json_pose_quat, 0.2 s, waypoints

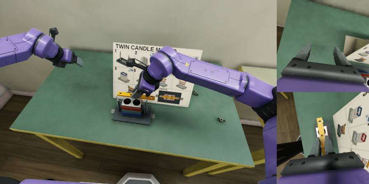R 456 37 1031, 4 45 -89, 100 -10 0, 17. L 606 350 1054, 53 -3 -85, -6 -100 0, 74. Base. Camera 124 5 1494, 59 3 -80, 6 -100 0
{"right": {"position": [0.456, 0.037, 1.031], "rotation": [0.157, -0.721, -0.653, -0.170], "gripper": 0.017}, "left": {"position": [0.606, 0.350, 1.054], "rotation": [0.007, 0.961, -0.028, 0.274], "gripper": 0.074}, "base": [0.000, 0.000, 0.000]}

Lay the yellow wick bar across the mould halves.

{"right": {"position": [0.455, 0.055, 1.023], "rotation": [0.160, -0.718, -0.655, -0.172], "gripper": 0.000}, "left": {"position": [0.606, 0.350, 1.055]}}
